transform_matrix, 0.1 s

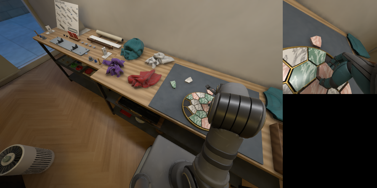R 523 -37 44, -9 10 -99, 74 -66 -14, 39, tips 13 12 104, 18 64 105, 3 64 105. Base. Camera 2 196 635, 49 29 -82, 51 -86 0
matrix: 0.666 0.740 -0.091 0.523 0.746 -0.658 0.103 -0.037 0.017 -0.137 -0.990 0.044; gripper: 0.039; thumb: 0.013 0.012 0.104; index: 0.018 0.064 0.105; middle: 0.003 0.064 0.105
base: 0.000 0.000 0.000

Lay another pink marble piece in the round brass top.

matrix: 0.666 0.740 -0.091 0.523 0.746 -0.658 0.103 -0.037 0.017 -0.137 -0.990 0.045; gripper: 0.024; thumb: 0.013 0.021 0.104; index: 0.018 0.058 0.104; middle: 0.003 0.060 0.104
